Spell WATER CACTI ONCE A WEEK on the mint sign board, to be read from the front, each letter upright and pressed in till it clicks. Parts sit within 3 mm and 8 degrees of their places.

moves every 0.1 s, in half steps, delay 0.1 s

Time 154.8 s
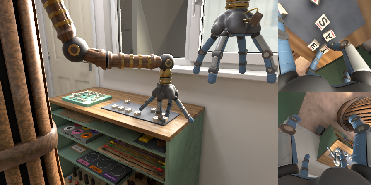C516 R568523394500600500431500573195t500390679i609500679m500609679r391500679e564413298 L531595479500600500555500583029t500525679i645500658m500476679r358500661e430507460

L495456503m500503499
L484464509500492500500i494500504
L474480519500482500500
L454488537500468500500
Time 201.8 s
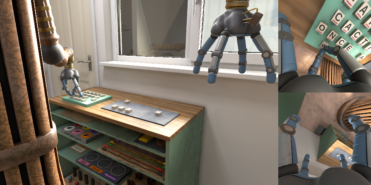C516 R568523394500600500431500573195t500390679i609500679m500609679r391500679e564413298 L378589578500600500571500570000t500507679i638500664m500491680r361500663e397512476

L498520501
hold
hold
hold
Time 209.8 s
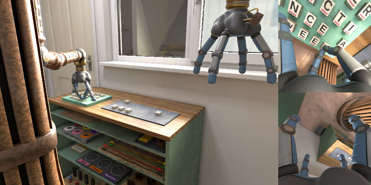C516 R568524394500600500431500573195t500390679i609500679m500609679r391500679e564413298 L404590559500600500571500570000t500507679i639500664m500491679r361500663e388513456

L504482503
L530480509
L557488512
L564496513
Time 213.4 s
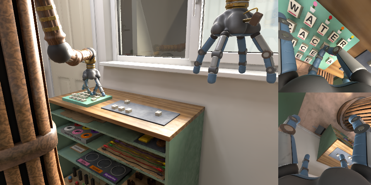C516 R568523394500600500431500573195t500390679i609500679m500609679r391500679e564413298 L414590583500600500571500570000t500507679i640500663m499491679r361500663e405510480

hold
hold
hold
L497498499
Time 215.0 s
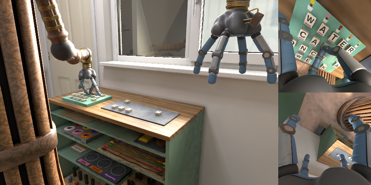C516 R568524393500600500431500573195t500390679i609500679m500609679r391500679e564413298 L406590589500600500571500570000t500506679i640500663m499492679r361500663e406508486

L494482501
L472480520
L450490534
L455504527
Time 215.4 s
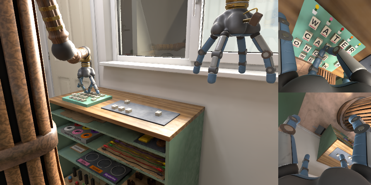C516 R569523394500600500431500573195t500390679i609500679m500609679r391500679e564413298 L402587592500600500571500570000t500507679i640500663m499491680r361500663e406508487

L473512517
L488520507
L496524502
L499520498
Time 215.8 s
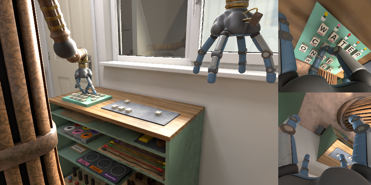C516 R568523394500600500431500573195t500390679i609500679m500609679r391500679e564413298 L397590596500600500571500570000t500507679i640500663m499491679r361500663e407506493

hold
hold
hold
L498500496
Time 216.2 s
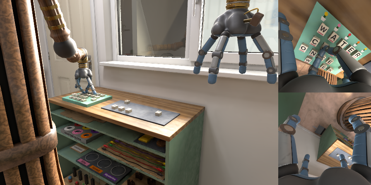C516 R568524393500600500431500573195t500390679i609500679m500609679r391500679e564413298 L397590596500600500571500570000t500507679i640500663m499491679r361500663e407506494

L494482501
L469480519
L449490533
L456502529
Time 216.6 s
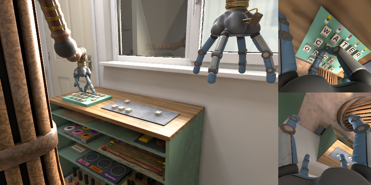C516 R569523394500600500431500573195t500390679i609500679m500609679r391500679e564413298 L392587599500600500571500570000t500507679i640500663m499491680r361500663e407506495

L475510516i502500498
L488520507
L496526502
L499520498
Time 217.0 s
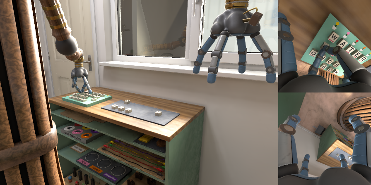C516 R568523394500600500431500573195t500390679i609500679m500609679r391500679e564413298 L388590602500600500571500570000t500507679i638500664m499491679r361500663e406503501

hold
hold
hold
L499500498
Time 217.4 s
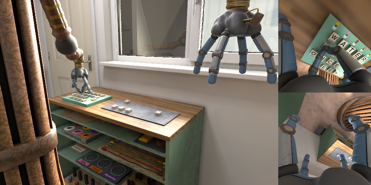C516 R569524393500600500431500573195t500390679i609500679m500609679r391500679e564413298 L388590602500600500571500570000t500507679i638500665m499491679r361500663e406503502

L501482502
L513480520
L527488536
L531496540
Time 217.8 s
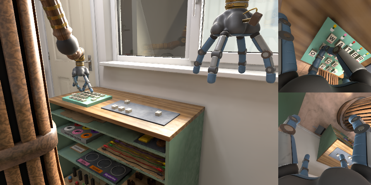C516 R568523394500600500431500573195t500390679i609500679m500609679r391500679e564413298 L390587605500600500571500570000t500507679i638500665m499491680r361500663e407502503

L526498534
L515504524
L507512512
L502522504
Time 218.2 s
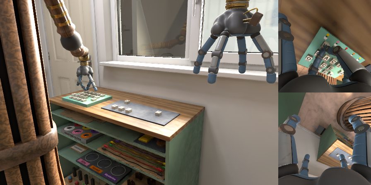C516 R568523394500600500431500573195t500390679i609500679m500609679r391500679e564413298 L395588612500600499571501570000t500507679i638500665m499491680r361500663e409498511

L500524500
L498520496
hold
hold
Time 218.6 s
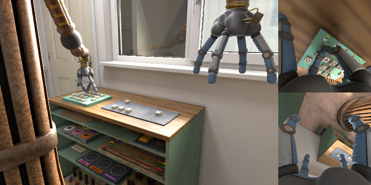C516 R568523393500600500431500573195t500390679i609500679m500609679r391500679e564413298 L395590613500600500571500570000t500507679i638500665m499491679r361500663e409497512

hold
L499500498
L503482494
L524480478
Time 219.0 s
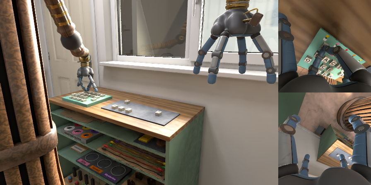C516 R568524394500600500431500573195t500390679i609500679m500609679r391500679e564413298 L396589612500600500571500570000t500507679i638500665m500491680r361500663e409497512

L545490461
L541502466
L523510480
L509522491
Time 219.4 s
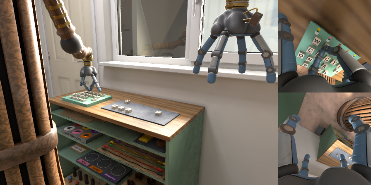C516 R568523394500600500431500573195t500390679i609500679m500609679r391500679e564413298 L404588606500600500571500570000t500507679i638500665m499491680r361500663e411501504

L502528499
L498520501
hold
hold
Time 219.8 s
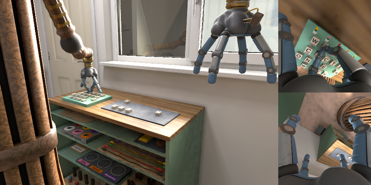C516 R568523393500600500431500573195t500390679i609500679m500609679r391500679e564413298 L404590606500600500571500570000t500507679i638500665m499491679r361500663e411501504

hold
L497498499
L503482496
L523480480
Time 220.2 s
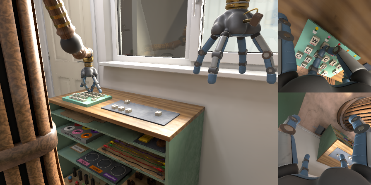C516 R568524394500600500431500573195t500390679i609500679m500609679r391500679e564413298 L405589606500600500571500570000t500507679i638500665m499491680r361500663e411501504

L546490463
L540502464
L522510481
L508522493
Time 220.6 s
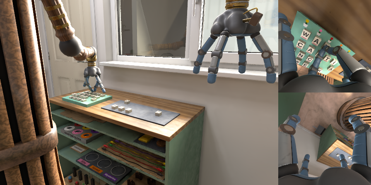C516 R568523394500600500431500573195t500390679i609500679m500609679r391500679e564413298 L412588600500600500571500570000t500507679i638500665m499491680r361500663e412504497

L502528499
L498520501
hold
hold
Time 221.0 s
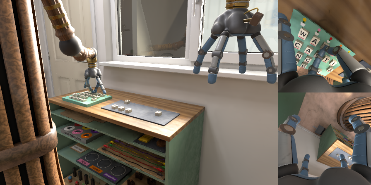C516 R568523393500600500431500573195t500390679i609500679m500609679r391500679e564413298 L413590599500600500571500570000t500507679i638500665m500491679r361500663e413504497

hold
L497498499
L503482496
L525480479
